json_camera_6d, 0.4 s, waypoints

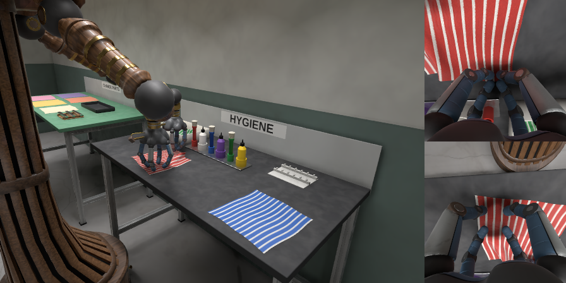R -263 106 1211, -3 94 33, 8 -33 94, 56, tips 0 -38 180, 37 0 179, 0 37 179, -38 -1 179. L -206 33 1434, -2 94 33, -100 -5 7, 14, tips 0 17 179, 17 0 179, -1 -16 179, -16 0 179. Base. Camera 529, 2 -94 -33
{"right": {"position": [-0.263, 0.106, 1.211], "rotation": [-0.996, -0.051, 0.066, 0.080, -0.327, 0.942], "gripper": 0.056, "thumb": [0.000, -0.038, 0.180], "index": [0.037, 0.000, 0.179], "middle": [0.000, 0.037, 0.179], "ring": [-0.038, -0.001, 0.179]}, "left": {"position": [-0.206, 0.033, 1.434], "rotation": [-0.081, 0.327, -0.942, -0.996, -0.049, 0.068], "gripper": 0.014, "thumb": [0.000, 0.017, 0.179], "index": [0.017, 0.000, 0.179], "middle": [-0.001, -0.016, 0.179], "ring": [-0.016, 0.000, 0.179]}, "base": [0.000, 0.000, 0.000]}

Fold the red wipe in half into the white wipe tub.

{"right": {"position": [-0.233, 0.080, 1.215], "rotation": [-0.997, -0.046, 0.063, 0.075, -0.329, 0.941], "gripper": 0.056, "thumb": [0.000, -0.037, 0.179], "index": [0.038, 0.000, 0.179], "middle": [0.001, 0.038, 0.179], "ring": [-0.038, 0.000, 0.179]}, "left": {"position": [-0.206, 0.034, 1.436], "rotation": [-0.079, 0.326, -0.942, -0.997, -0.046, 0.067], "gripper": 0.018, "thumb": [0.000, 0.017, 0.179], "index": [0.017, 0.000, 0.179], "middle": [-0.002, -0.021, 0.180], "ring": [-0.021, -0.001, 0.181]}, "base": [0.000, 0.000, 0.000]}
